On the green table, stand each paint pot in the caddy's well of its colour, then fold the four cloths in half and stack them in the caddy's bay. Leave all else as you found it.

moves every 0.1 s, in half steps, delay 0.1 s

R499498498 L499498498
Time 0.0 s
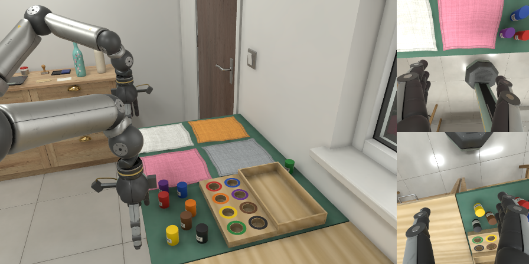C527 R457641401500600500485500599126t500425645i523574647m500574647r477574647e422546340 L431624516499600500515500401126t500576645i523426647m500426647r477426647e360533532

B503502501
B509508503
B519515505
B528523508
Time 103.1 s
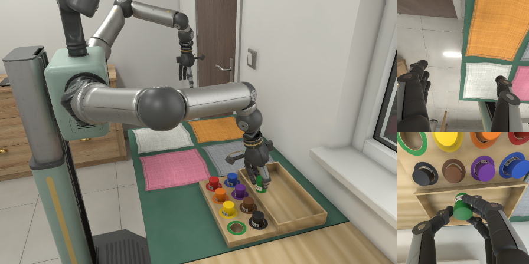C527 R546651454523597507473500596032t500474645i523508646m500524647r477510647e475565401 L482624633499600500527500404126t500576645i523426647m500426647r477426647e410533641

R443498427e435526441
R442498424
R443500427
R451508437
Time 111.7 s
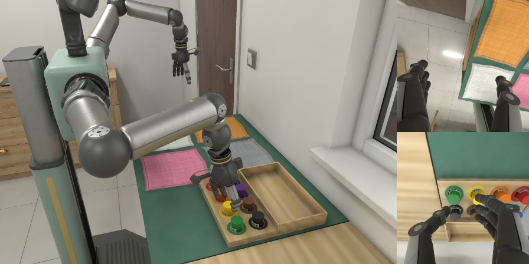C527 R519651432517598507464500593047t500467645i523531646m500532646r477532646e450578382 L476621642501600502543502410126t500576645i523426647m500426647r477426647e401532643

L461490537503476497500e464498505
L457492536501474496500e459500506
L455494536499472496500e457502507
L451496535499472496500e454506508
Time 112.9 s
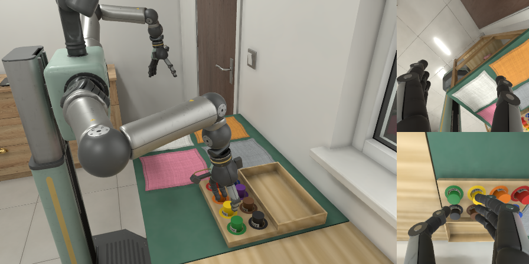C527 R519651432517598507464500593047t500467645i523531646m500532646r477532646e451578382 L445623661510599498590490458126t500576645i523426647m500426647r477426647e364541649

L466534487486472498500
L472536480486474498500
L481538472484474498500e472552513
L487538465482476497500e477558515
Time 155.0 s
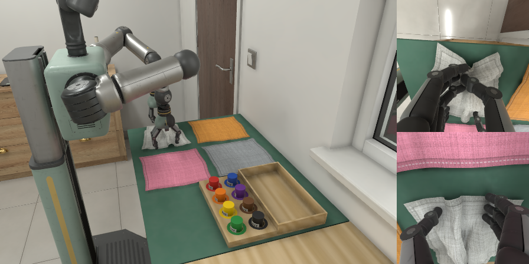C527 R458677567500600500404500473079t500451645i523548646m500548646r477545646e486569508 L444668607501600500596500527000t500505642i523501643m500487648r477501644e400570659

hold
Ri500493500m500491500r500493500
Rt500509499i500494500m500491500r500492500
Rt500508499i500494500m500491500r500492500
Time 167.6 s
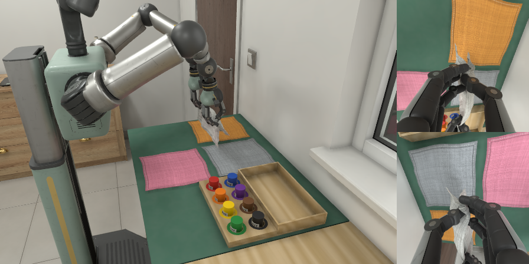C527 R516637537515599504405515473000t500497642i523502643m500514648r477502644e490540467 L502635579514599503595485527000t500505642i523502643m500487648r477501643e440541626

R549498457502502494500 L547498457502500494500
R547498457 L546496459502500494500
R544498458502500494500 L546496459502500494500e533500447
R546496459502500494500 L547498457502500494500
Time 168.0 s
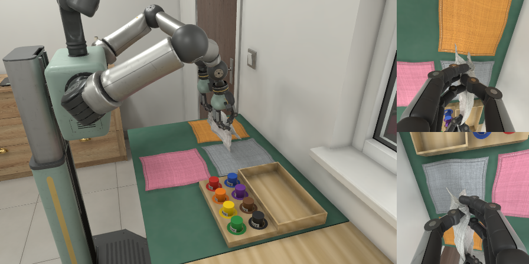C527 R527637528518598505405519474000t500497642i523502643m500514648r477502644e491542459 L513635569518598505595481526000t500505642i523502643m500487648r477501643e448542616

R549496457502500494500 L547498457502500494500
R549498457502500494500 L546498459
R546498459502500494500 L546498459502500494500
R546498459 L546498459502500494500
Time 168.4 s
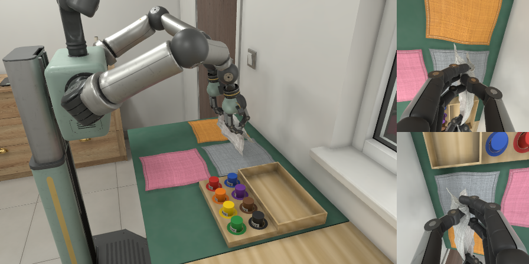C527 R538637519522597507406523474000t500497642i523502643m500514648r477502644e491543451 L524635560521598506594478526000t500505642i523502643m500487648r477501643e454543604

R546498459502500494500e498502483 L546496459500500494500
R548498461502500494500e498502485 L546496461500500494500
R546496461502500494500 L544498460502500494500
R543498462502500494500 L541498461502500494500
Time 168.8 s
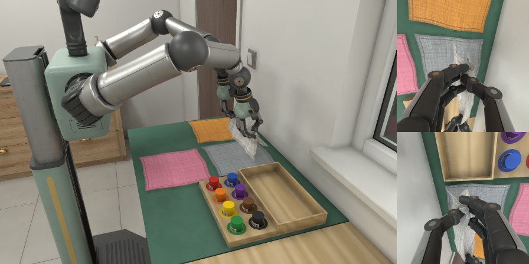C527 R549636510525597508407526474000t500497642i523502643m500514648r477502644e491543446 L535635551525597507593474526000t500505642i523502643m500487648r477501643e459545592

R538498467e506518485 L538498465
R530498473499500496500e506518491 L530498473501500496500
R524498481 L522498481501500496500
R514496487501500498500 L513496489
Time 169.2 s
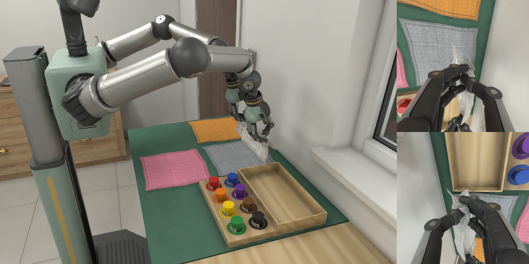C527 R557637502528596508408529474000t500497642i523502643m500514648r477502644e491546441 L543635543527596508592472526000t500505642i523502643m500487648r477501643e463548580

R508496494 L508496494499500498500
R503498497
L498500499
hold
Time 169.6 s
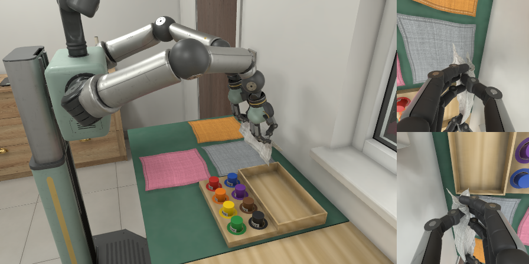C527 R559636501528596508408529474000t500497642i523502643m500514648r477502644e491547441 L545634542528596507592471526000t500505642i523502643m500487648r477501643e463550577

hold
hold
hold
R495496503 L495498503
R495496505 L495498505
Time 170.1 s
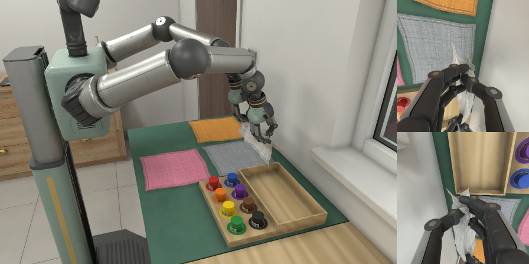C527 R559636501528596508408529474000t500497642i523502643m500514648r477502644e491547441 L545635542528596507592471526000t500505642i523502643m500487648r477501643e463550577

hold
hold
hold
hold
B500494500
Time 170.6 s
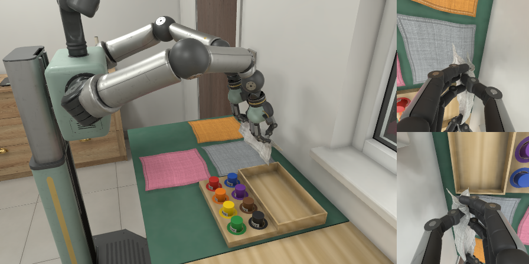C527 R559636501528596508408530474000t500497642i523502643m500514648r477502644e491547441 L545635542528596507592471526000t500505642i523502643m500487648r477501643e463550577

B500483500
B500470500
B500459500
B500450500
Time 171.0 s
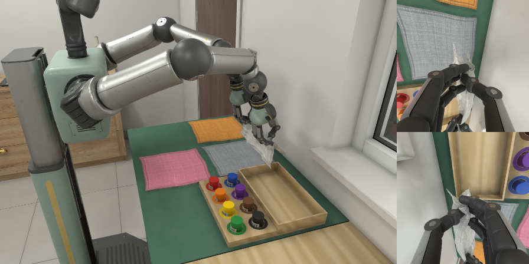C527 R561636494528596508408530474000t500497642i523502643m500514648r477502644e493547434 L547634535528596507592471526000t500505642i523502643m500487648r477501643e465550571

L499498496502500501500 B500445500
B500442500
B500442500
B499443500
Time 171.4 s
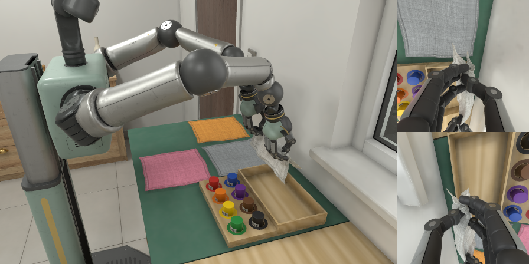C527 R568636468528596508408530474000t500497642i523502643m500514648r477502644e499547412 L554634510528596508592471526000t500505642i523502643m500487648r477501643e471550547

B499448499
B500456499
B500465500
B500476500
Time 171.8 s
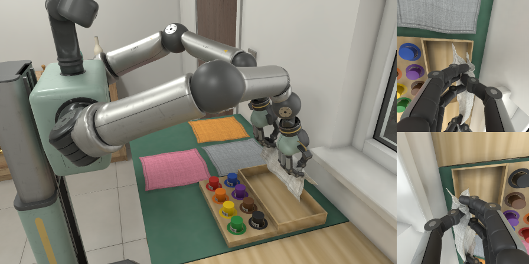C527 R574636445528596509408530474000t500497642i523502643m500514648r477502644e506547386 L560634486528596508592471526000t500505642i523502643m500487648r477501643e478550522

B500488500
hold
hold
hold
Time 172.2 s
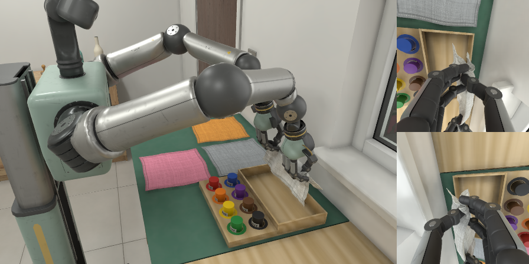C527 R575636444528596508408530474000t500497642i523502643m500514648r477502644e507547383 L561634485528596508592471526000t500505642i523502643m500487648r477501643e479549519

hold
hold
hold
hold
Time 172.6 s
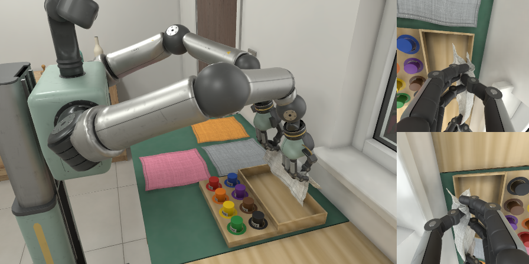C527 R575636443528596508408530474000t500497642i523502643m500514648r477502644e507547383 L561634484528596508592471526000t500505642i523502643m500487648r477501643e479550519

hold
hold
hold
R498498499
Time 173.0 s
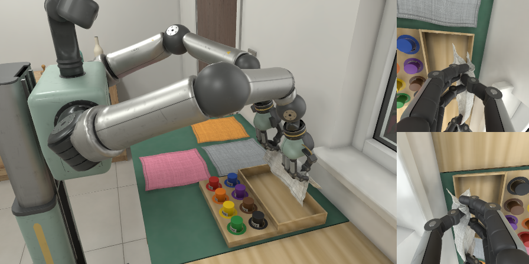C527 R575636443528596508408530474000t500497642i523502643m500514648r477502644e507547383 L561634484528596508592471526000t500505642i523502643m500487648r477501643e479550519

hold
hold
R498500501501500498500 L498500501501500498500
R499504502 L501504502
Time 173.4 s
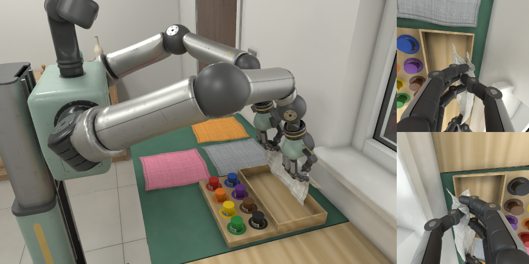C527 R575636443529595508408530474000t500497642i523502643m500514648r477502644e507547383 L561634484528596508592471526000t500505642i523502643m500487648r477501643e479550519

R503510503501500496500 L503508503501500496500
R507516504502500492500 L507510506502500492500
R507520504503500490500 L511514507503500490500
R509522506503500488500 L512516507503500488500
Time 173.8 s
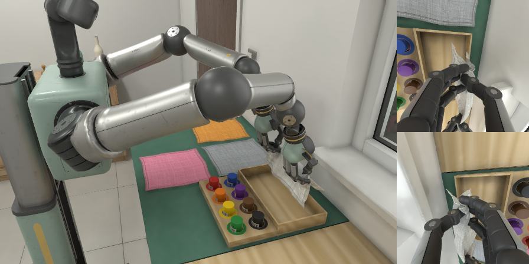C527 R577640443533594510410535475000t500497642i523502643m500514648r477502644e508549381 L563637485533594509591466525000t500505642i523502643m500487648r477501643e480551519

R511522505503500488500 L512516507503500488500
R511522505503500490500 L511516507503500488500
R509522505503502490500 L511518505501500490500
R505522503502502492500 L509516506500500492500
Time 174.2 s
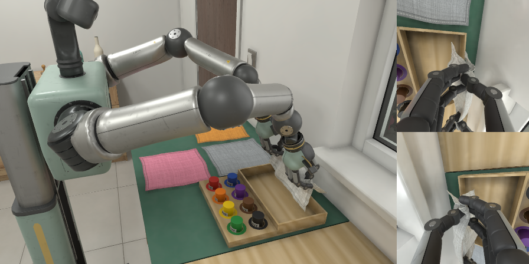C527 R580646444540591511412542476000t500497642i523502643m500514648r477502644e509553381 L567641486540591511587458524000t500505642i523502643m500487648r477501643e481553521

R505520503502500494500e509528498 L507516506502500494500
R503518503e511532499 L505518503501500496500
R502518501501500496500 L504518501501500496500
R503518503 L503516503
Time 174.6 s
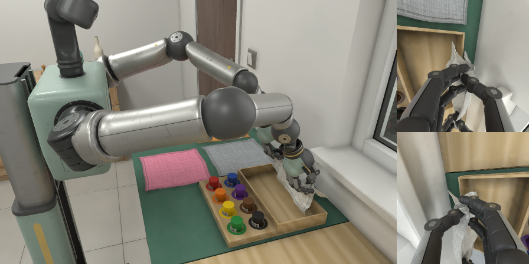C527 R582650445543589512414545476000t500497642i523502643m500514648r477502644e510558379 L569646487543589512586455524000t500505642i523502643m500487648r477501643e482556521

R501518502501500496500 L501516502501500498500
R501518502 L503518505501500498500
R501518502501500498500 L503518503501500496500
R501518502501500498500 L503516503
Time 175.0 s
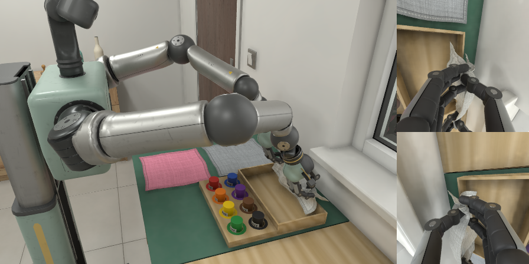C527 R583655445545589513415546477000t500497642i523502643m500514648r477501644e511561380 L570650487545588513585453524000t500505642i523502643m500487648r477501643e483559520

R501516502 L501514502
R501512502501500498500e507524504 L501512502501500498500
R499508502e504522499 L501508502
R498504499501500498500e504518499 L499504502
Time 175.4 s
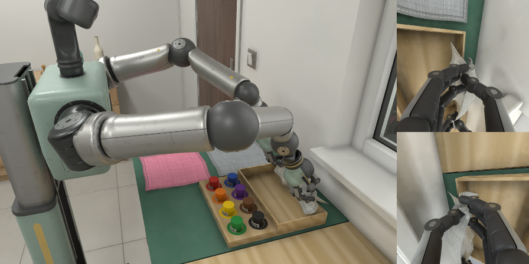C527 R583658445545588513415547477000t500497642i523502643m500514648r477501644e512564379 L571653487546588513585452524000t500505642i523502643m500487648r477501643e483561520

R498500501e504514501
R498498501e503506505
hold
hold
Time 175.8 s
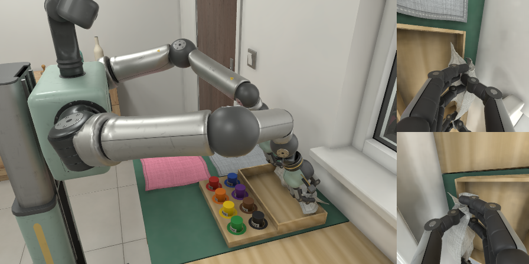C527 R584659445546588513415548477000t500497642i523502643m500514648r477501644e512565379 L571653487546588513585452524000t500505642i523502643m500487648r477501643e483561520

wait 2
R498494501
R499490502 L498496501
R499486502 L499494502
R499484504498500501500 L499492502
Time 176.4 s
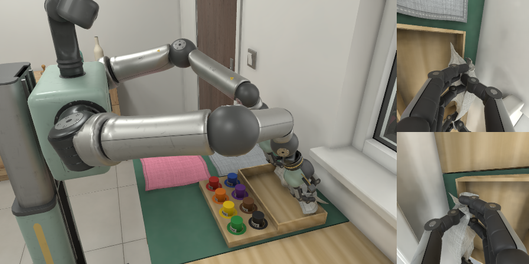C527 R584658445546588513415548477000t500497642i523502643m500514648r477501644e512565379 L572653487546588513585452524000t500505642i523502643m500487648r477501643e483561520

R499482502 L499492504499502502500
R501482502499500502500 L499494504
R503486503499500502500 L503494503498500501500
R505490503499500502500 L504496501
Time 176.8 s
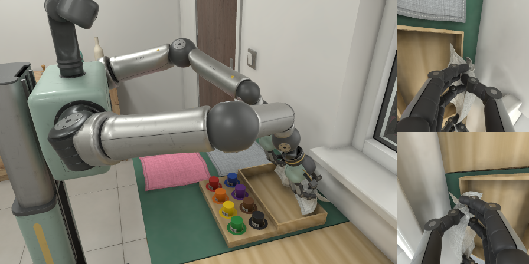C527 R584655446545588512415547476000t500497642i523502643m500514648r477501644e512563380 L572652488545588512585453523000t500505642i523502643m500487648r477501643e483561520

R509494505499500504500 L505498503499500502500
R511496505 L507500506499500504500
R509496506498500501500 L505500505
R505496503499500502500 L503498505499500502500
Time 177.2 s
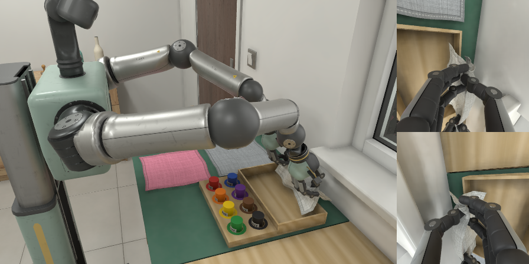C527 R587654446543590512414545476000t500497642i523502643m500514648r477501644e513563382 L574652488543589511586455524000t500505642i523502643m500487648r477501643e483562518

hold
hold
R498498501
hold
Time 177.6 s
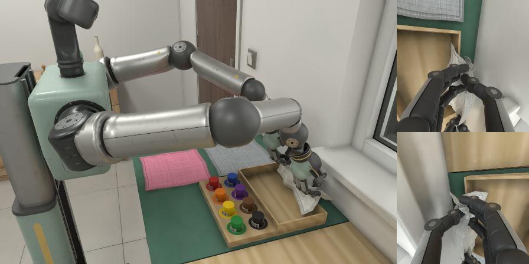C527 R588653447542590512413544476000t500497642i523502643m500514648r477501644e513563384 L575652488542590511587456524000t500505642i523502643m500487648r477501643e484563517

hold
hold
hold
R498494501
R498488501
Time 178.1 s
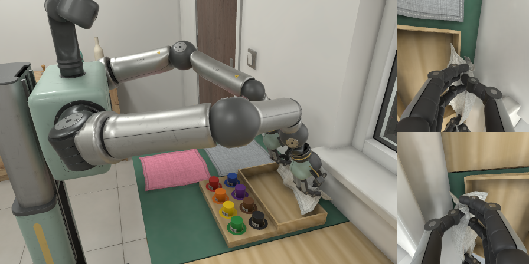C527 R588653447542590512413544476000t500497642i523502643m500514648r477501644e513563384 L575652488542590511587456524000t500505642i523502643m500487648r477501643e484563517

R498484501498500501500 L498496501499500502500
R498482501
R498480501 L498496501
R498478501499500502500 L496496501499500502500
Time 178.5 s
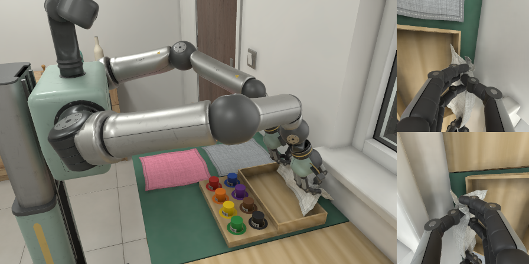C527 R588651447541590511413543476000t500497642i523502643m500514648r477501644e513562385 L575652488541590511587457524000t500505642i523502643m500487648r477501643e484563517

R498478501 L496494499
R499480502
R499480502499500502500 L498496501499498502500
R498480501
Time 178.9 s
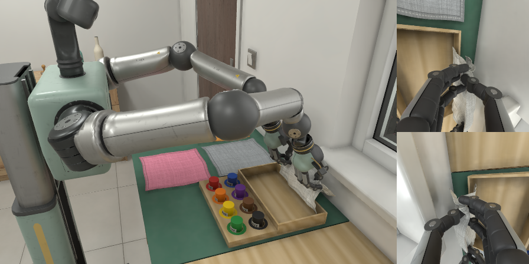C527 R588647447540591511413542476000t500497642i523502643m500514648r477501644e512560385 L575651488541591511588458524000t500505642i523502643m500487648r477501643e484563516

R498484501
R498488501 Le504518501
R498492501
L497496503
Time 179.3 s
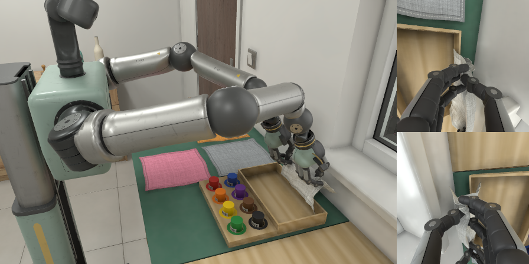C527 R588644447540591511412541475000t500497642i523502643m500514648r477501644e512558385 L575651488540591511588459525000t500505642i523502643m500487648r477501643e484564516

hold
hold
hold
R498496501
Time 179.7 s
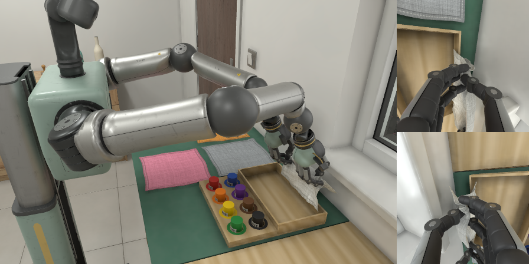C527 R588644447540591511412541475000t500497642i523502643m500514648r477501644e512558385 L575651488540591511588459525000t500505642i523502643m500487648r477501643e484564516

hold
hold
hold
hold
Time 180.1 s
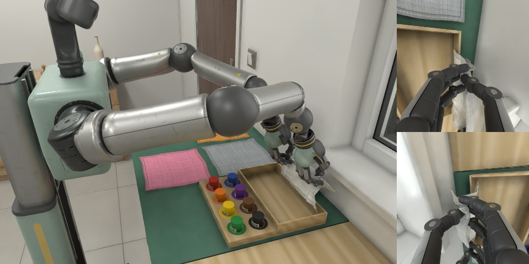C527 R588643447540591511412541475000t500497642i523502643m500514648r477501644e512558385 L575651488540591511588459525000t500505642i523502643m500487648r477501643e484564516

hold
R494498500 L496500501
R492500500 L492500500
R488502499 L488502499
R482504497 L485502500
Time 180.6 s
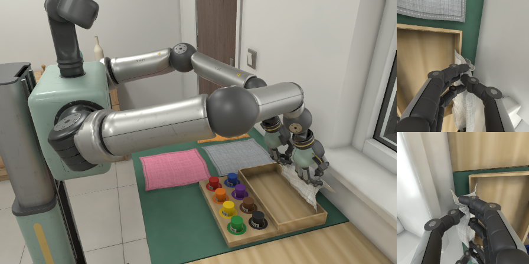C527 R587644447540591511412541476000t500497642i523502643m500514648r477501644e512558384 L574651488540591511588459525000t500505642i523502643m500487648r477501643e484564517

R478504496 L484502500
R476504496 L482504497
R474504495 L480504497499502498500
R477506494501498498500 L480504499
